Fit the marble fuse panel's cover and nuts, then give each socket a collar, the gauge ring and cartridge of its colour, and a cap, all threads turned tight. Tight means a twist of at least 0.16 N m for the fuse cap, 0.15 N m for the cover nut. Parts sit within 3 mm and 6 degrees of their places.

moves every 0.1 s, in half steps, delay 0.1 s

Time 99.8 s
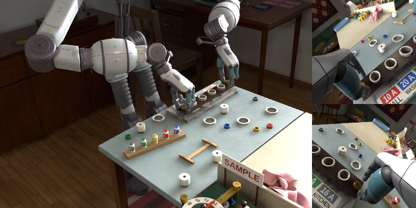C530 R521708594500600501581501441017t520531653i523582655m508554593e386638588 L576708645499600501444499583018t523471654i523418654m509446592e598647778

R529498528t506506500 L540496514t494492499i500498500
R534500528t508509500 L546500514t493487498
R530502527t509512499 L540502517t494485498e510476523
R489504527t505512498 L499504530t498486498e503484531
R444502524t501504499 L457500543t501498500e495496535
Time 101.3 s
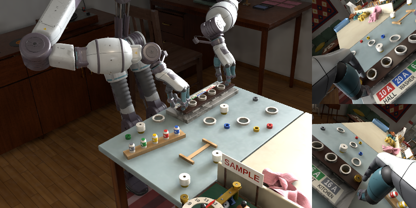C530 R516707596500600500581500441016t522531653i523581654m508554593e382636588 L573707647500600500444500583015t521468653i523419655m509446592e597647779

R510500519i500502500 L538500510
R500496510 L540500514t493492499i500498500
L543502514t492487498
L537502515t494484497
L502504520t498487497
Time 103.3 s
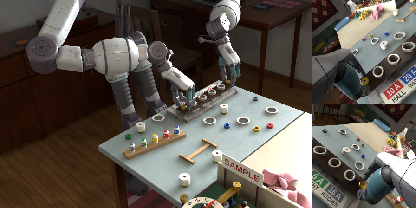C530 R520707599500600500581500441017t522531653i523584655m508554593e386639589 L577708650500600500444499583016t521468653i523416655m509446592e599645783

R502500520 L508498519
R501500537 L512498536498500499500
R491500524498500499500 L499500527
R478500495 L476502504
R469500478 L465500489
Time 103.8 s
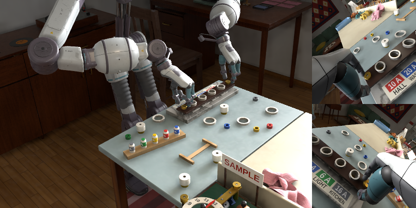C530 R519707604501600500581499441018t522531653i523586655m508554593e386641590 L577708655500600499444501583018t521468653i522414655m509446592e598642788

R464502471 L457500486
R463504470i499491499 L456500485i501509499e495518475
R472502474i500489498 L464500484i502512498e497516472
R516498474i500490499 L504498470i501511498e504508467
R557500474i500499500e551516488 L545500457i500502500e509498466
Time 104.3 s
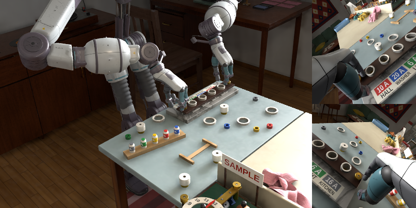C530 R512707596501600500581499441017t522531653i523583654m508554593e378635589 L569708650500600500444501583016t521468653i523417654m509446592e597647782

R562502491 L555502470
R542500508i500503500 L543502494i499497501
R528500523t501502500 L537500512i500498500
R530500527t505506500 L540502514t494492499
R535502526t507509500 L547504515t491490499i500499500
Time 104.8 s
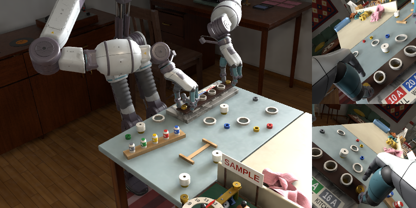C530 R524707597500600500581500441024t516524653i523584655m508554593e389640588 L579707646499600500444500583024t530476654i523417655m509446592e599645780

R530502527500500500500t508512499 L545506521t489488498
R491504526t505512499 L511508534t488484497
R447504527t501504499 L460506542t498495499
R436498509t498498500 L442496527t501502500e493504515
R452496489 L449496505t503504501
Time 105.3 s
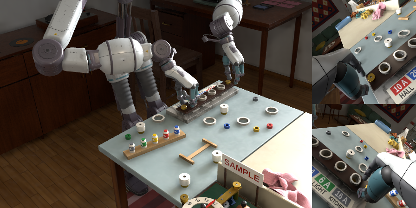C530 R522708604500600500581500441013t524535653i523584655m508554593e389643589 L580708654500600500444500583013t518464652i523416655m509446592e599642788

R469500478e469470493 L465500489
R470508473i499495500 L464506487i501506499
R467512471i499495500 L460506486i502510499
R471514472 L464504484i502513498
R503510477i499497500 L496500476i501513498
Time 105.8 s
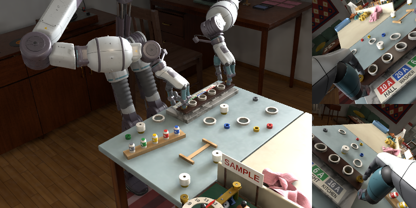C530 R513707598501600499581499441017t522532653i522585655m508554593e380635589 L570708652500600499444501583019t521468653i523412655m509446592e597646784

R543498486i500499500 L534496474i500504499
R550498505t500499500i500501500 L546500491i500499500
R531502522499494502500 L538504510500494500500i499496501e507482513
R512500520500464500500 L517500514500466500500
R499498507500432500500 L502496507500438500500
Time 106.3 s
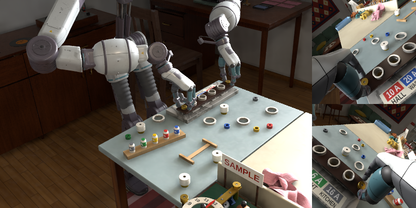C530 R521708599500600500584500445017t522532653i523584655m508554593e385639588 L578708650500600500440500580016t521468653i523417654m509446592e598646782

R494502498500422500500e491432467 L494500501500428500500i500499500
R499500494501428498500 L497502497501432498500
R504500495503438500500 L500504497503442497500e466550444
R503502500503464500500 L500506500501466498500
R500502500503488500500 L499504502501488498500
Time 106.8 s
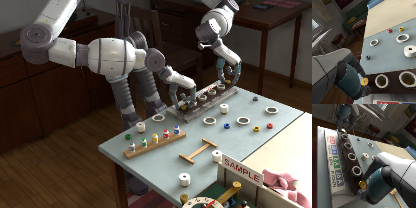C530 R521708598500600499600500504017t522531653i523584655m508554593e385625581 L577708650500600499406500535017t521468653i523416655m509446592e589659772

hold
hold
hold
L501502498
hold
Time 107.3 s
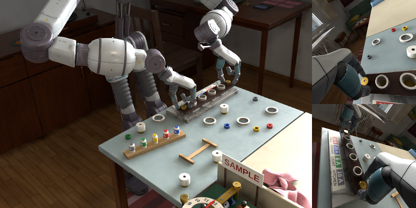C530 R521708599500600500600500506017t522531653i523584655m508554593e386624581 L577708650500600500406501533017t521468653i523416655m509446592e588661770

hold
Lt500496500i500503500
Lt500495500i500504500
Lt500495500i500505500
Lt500501500i500505500
Li500505500
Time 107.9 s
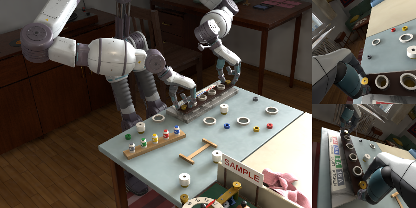C530 R521708599500600500600500506017t522531653i523584655m508554593e386624581 L577708650501600499406501533013t521466654i523419655m509446592e588661770

Li500505500
Li501506500
Li501506500
Lt500498500i500502500
L499502502502500501500t501489498i502510497m500500499
Lt502479495i503519493m500500496
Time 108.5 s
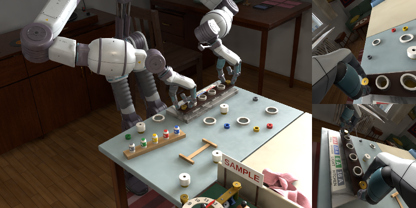C530 R521708599500600500600500506017t522531653i523584655m508554593e386624581 L577708650501600499406501533012t521467654i524424656m509446592e588661770

Lt502474492i504525490
Lm500500496
Lt502475492i505525490m500500496
L498502499m500500496
Lm500500496
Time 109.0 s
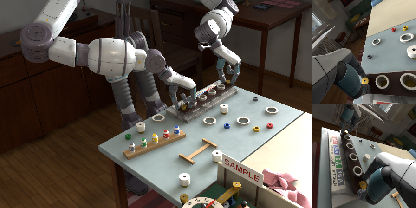C530 R521708599500600500600500506017t522531653i523584655m508554593e386624581 L577708650501600500406501533008t522464653i525425655m509446587e588661770

hold
L500500500500500500500m500500496
hold
Li501525490m500500496
L500500497
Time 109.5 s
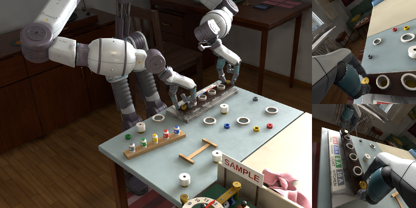C530 R521708599500600500600500506017t522531653i523584655m508554593e386624581 L577708651501600500405501532009t523464653i527425655m509446581e588661770

Lm500499498
L500500500500506500500
L500500500500516500500
L500500500500524500500
L500500500500530500500
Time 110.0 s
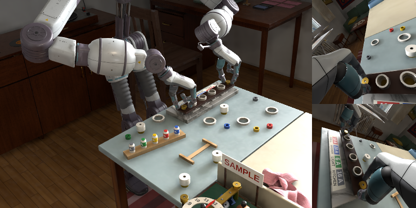C530 R521708599500600500600500506017t522531653i523584655m508554593e386624581 L577708650501600500408501539009t523465653i524425655m509445579e589660771

L500500500499532502500
L500500500499530502500
L498500499499530502500e521470525
L498500499499530502500t497475492m500499500
L498500499499532502500
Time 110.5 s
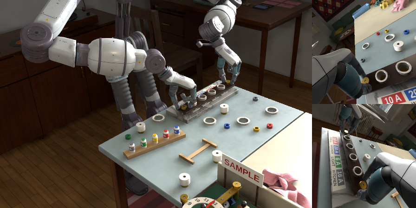C530 R521708599500600500600500506017t522531653i523584655m508554593e386624581 L577708650501600500422501563009t526465653i524425655m509445579e593653777

L500500503500530500500
L502500504500530500500
L503500503499530502500
L503500503499526502500
hold
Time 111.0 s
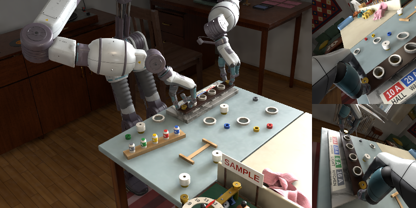C530 R521708599500600500600500506017t522531653i523584655m508554593e386624581 L577708650501600499442501582008t523463653i524425655m509444579e597646782

L500500503502504501500
hold
hold
Rt500502500i500497500 Lt498477493i505526490
R499502502t500504500i501494500
hold
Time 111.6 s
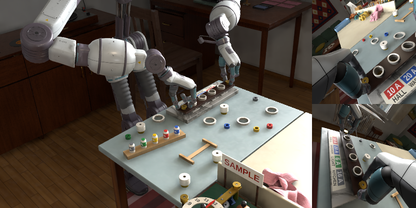C530 R521708599500600500600500506017t522532653i523584655m508554593e386624581 L577708650501600500445501584008t524463653i524425655m509444579e598645784

Rt500504500i501494500
R500500500i500494500
Rt499503500i500494500
Rt500503499i500494498 L499500502500502500500
Rt501513497i502486495m501500497
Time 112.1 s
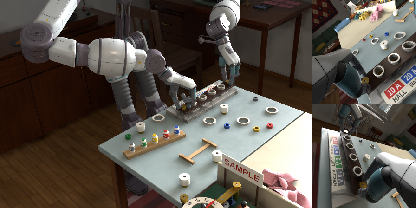C530 R521708599500600500600500506009t521536653i523577656m508554593e386624581 L577708650501600500445501584008t524463653i526425655m509444579e598645784

Rt502521493i504478491m501499496
Rt502523493i504476491
Rt502524492i504476491m500500496
R497500500500504500500t503523493m500500496
R498500499500518500500m500500496
R498500499500534500500m500500496
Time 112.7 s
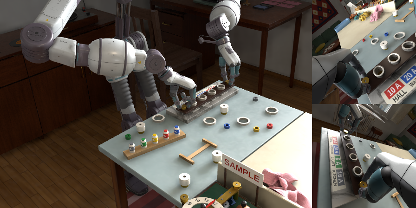C530 R521708599500600500600500505007t521538653i524576655m509554587e386624581 L577708650501600499445501584008t524463653i526425655m509444579e598645784

R497500500500544500500
R498500499500546500500m500500496
R497500497497546500500
R497500497497544500500t508523493m500501497
R497500497497534500500
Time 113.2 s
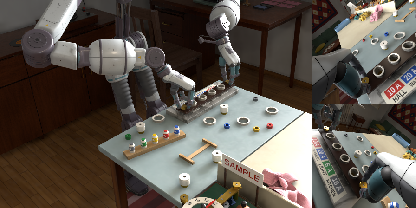C530 R521708599500600501595500469007t517538652i524576655m509554581e384632585 L577708650501600499445501584008t524463653i526425655m509444579e598645784

R497500497499524502500
R497500497499518502500t509523493m500501498
R499500502500494500500 L500500500500500500500
R499500502
hold
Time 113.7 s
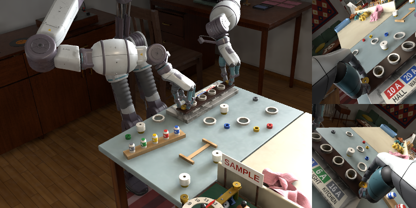C530 R521708599500600500589500454008t520537653i524576655m509555579e385636587 L577708650501600499445501584008t522463653i527425655m509444579e598645784

hold
hold
R499500502500512500500
R499500502500526500500
R500500503500530500500
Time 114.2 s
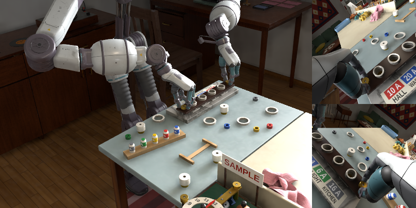C530 R521708599500600501587500451008t521537653i524576655m509555578e385636587 L577708650501600499445501584008t521463653i527425655m509444579e598645784

R500500503500530500500
R499500502500530500500 Lt502477493
R499500502499530502500
R499500502499530502500t509523493e521526509
R499500502499532502500
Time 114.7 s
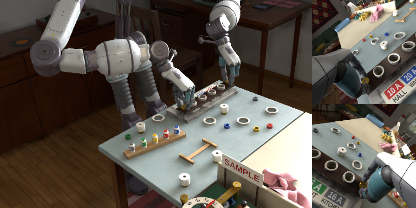C530 R521708599501600501571500429008t519538653i524576655m509555578e388644591 L577708650501600499445501584008t522463653i527425655m509444579e598645784

R499500502499532502500
R497500503499530502500
R497500503500522500500
R497500503500514500500
R497500503499512502500
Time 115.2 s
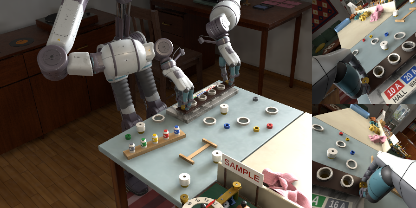C530 R521708599501600501552500415008t519538653i524576655m509555578e393650594 L577708650501600499445501584008t522463653i527426655m509444579e598645784

R500500503499512502500
R500500503500510500500 Lt503477493
R499500504500510500500t509524492i504477492
hold
hold
